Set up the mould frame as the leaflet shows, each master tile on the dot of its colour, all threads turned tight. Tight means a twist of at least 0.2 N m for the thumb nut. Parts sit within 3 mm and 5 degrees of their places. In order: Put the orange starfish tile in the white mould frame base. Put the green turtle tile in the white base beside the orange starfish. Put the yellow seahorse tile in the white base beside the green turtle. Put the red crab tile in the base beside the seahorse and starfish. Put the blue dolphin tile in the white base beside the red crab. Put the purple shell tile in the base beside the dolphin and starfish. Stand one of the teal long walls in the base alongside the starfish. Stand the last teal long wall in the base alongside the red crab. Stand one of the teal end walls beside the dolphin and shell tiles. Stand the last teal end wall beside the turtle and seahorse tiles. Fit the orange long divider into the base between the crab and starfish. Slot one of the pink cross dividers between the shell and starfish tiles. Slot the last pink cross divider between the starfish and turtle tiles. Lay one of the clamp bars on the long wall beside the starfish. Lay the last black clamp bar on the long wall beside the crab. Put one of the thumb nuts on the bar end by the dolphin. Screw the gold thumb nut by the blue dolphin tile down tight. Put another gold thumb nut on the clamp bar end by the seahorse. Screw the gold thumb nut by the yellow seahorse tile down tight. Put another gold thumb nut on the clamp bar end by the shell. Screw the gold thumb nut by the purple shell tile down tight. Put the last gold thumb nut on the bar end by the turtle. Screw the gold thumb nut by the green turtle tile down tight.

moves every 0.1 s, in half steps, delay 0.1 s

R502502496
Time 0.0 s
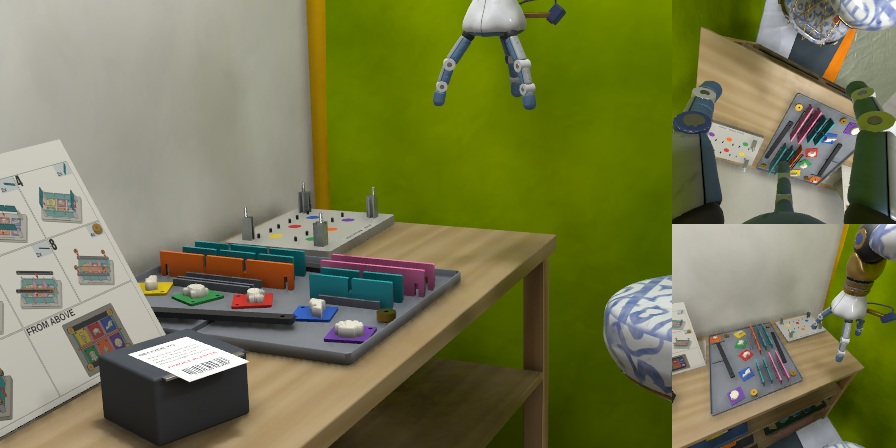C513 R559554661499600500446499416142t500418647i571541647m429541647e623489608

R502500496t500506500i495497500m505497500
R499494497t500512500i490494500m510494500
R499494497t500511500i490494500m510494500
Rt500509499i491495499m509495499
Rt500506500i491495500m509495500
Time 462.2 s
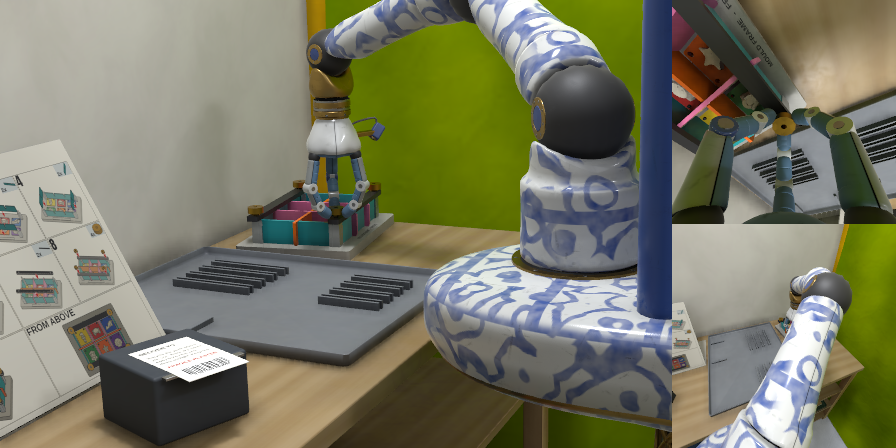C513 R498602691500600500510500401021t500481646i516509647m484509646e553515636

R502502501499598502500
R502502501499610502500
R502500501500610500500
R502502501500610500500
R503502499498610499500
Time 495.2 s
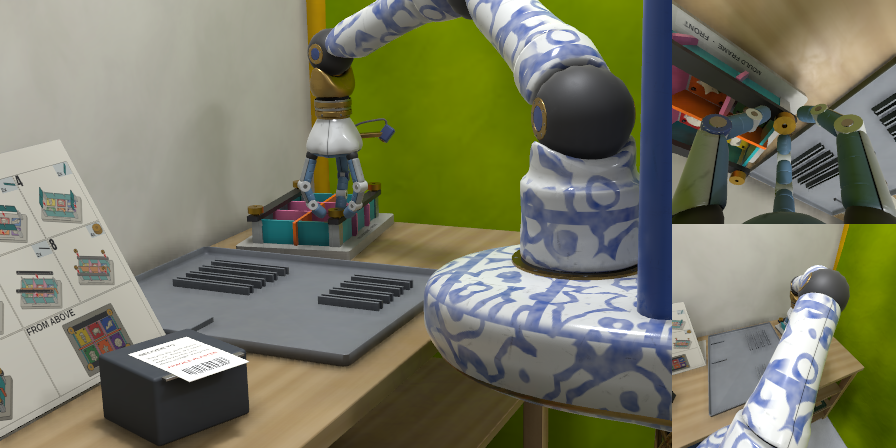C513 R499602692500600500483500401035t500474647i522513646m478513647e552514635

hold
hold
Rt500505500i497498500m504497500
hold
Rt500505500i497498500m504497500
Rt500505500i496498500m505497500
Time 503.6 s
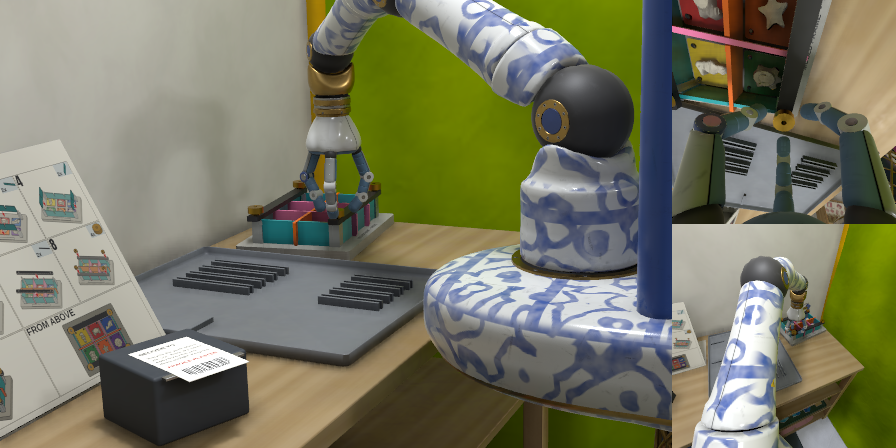C513 R499600692500600500579500439045t500469646i526515647m473515647e526510621

R519422493
R543424478
R571434466
R595450456
R607464450
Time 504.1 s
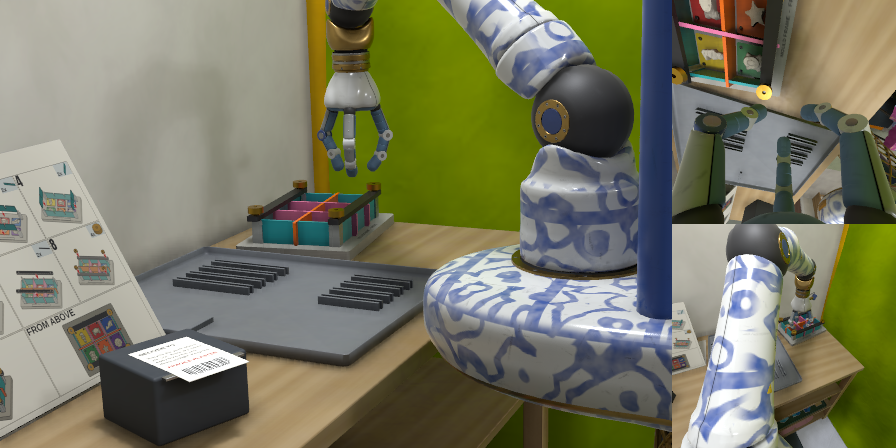C513 R510582687500600501579501439045t500469646i526515646m473515647e531497614

R611472445e556426446
R610472447
R599476453
R582480461
R558488474
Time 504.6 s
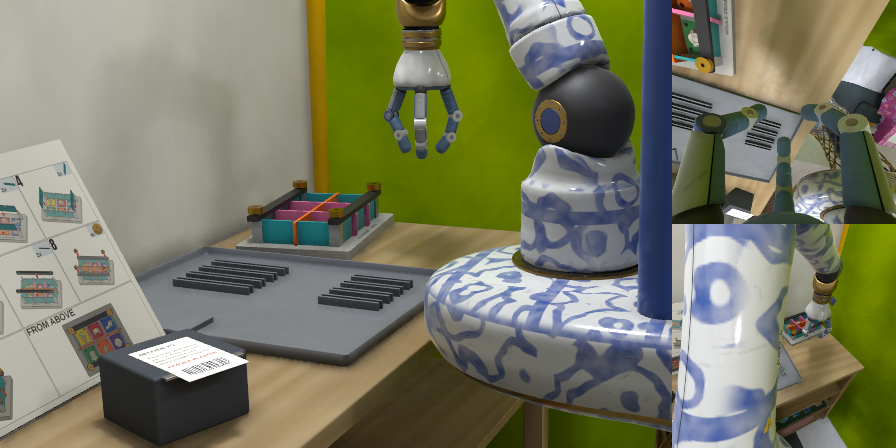C513 R536574674499600501579501438045t500469646i526515646m473515647e545479602

R541492483
R524498491
R512500497
R507500499
hold
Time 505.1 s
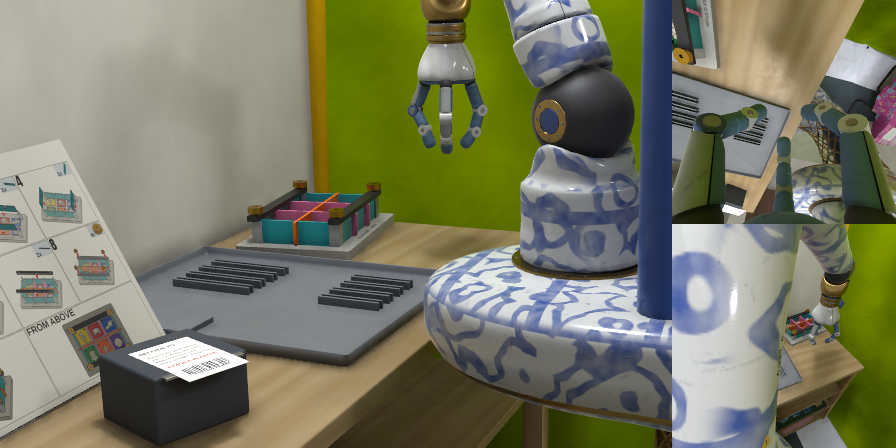C513 R543572670500600500579500438045t500469646i526515646m473515647e549475598

hold
hold
hold
hold
hold
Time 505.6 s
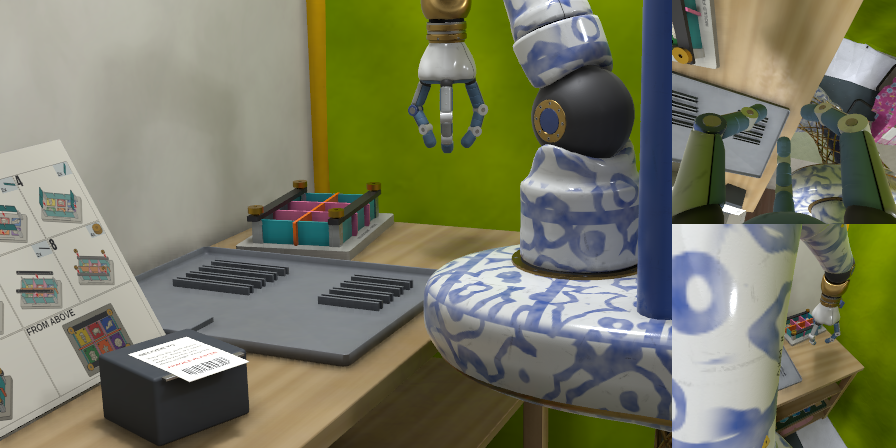C513 R543572670500600500579500438045t500469646i526515646m473515647e550475597

hold
hold
hold
hold
hold
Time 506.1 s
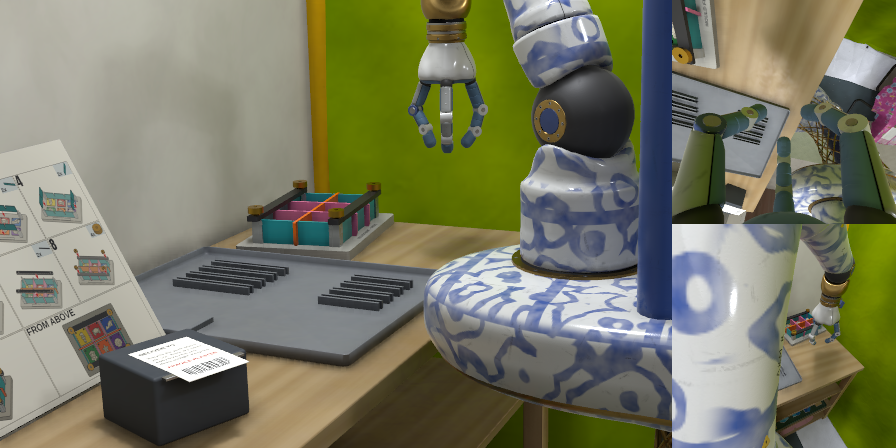C513 R543572670500600500579500438045t500469646i526515646m473515647e550475597

done
